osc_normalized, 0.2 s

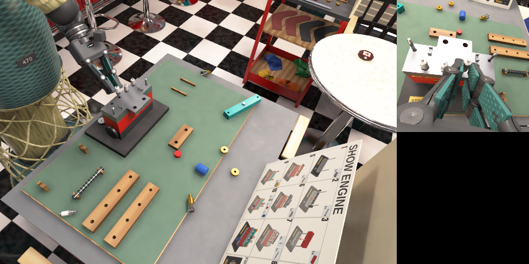R 489 74 166, 70 -8 -71, -11 -99 0, 11. Base. Camera 970 -283 724, -27 54 -80, 82 56 10

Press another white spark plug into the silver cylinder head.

[0.006, 0.004, -0.017, 0.000, 0.000, 0.000, 1.00, 0.000, 0.000, 0.000]
